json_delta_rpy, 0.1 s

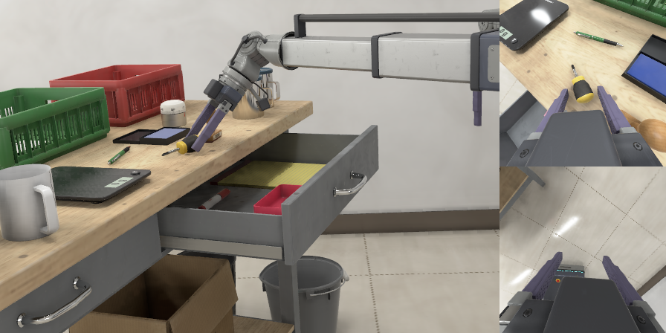R 794 -170 861, 0 0 -100, 0 -100 0, 80. L 791 609 920, 1 66 -75, 100 -2 0, 57. Camera -607 995 1255, 91 -33 -27, -36 -93 -7

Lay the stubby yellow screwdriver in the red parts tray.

{"left": {"grip": 0.22}}
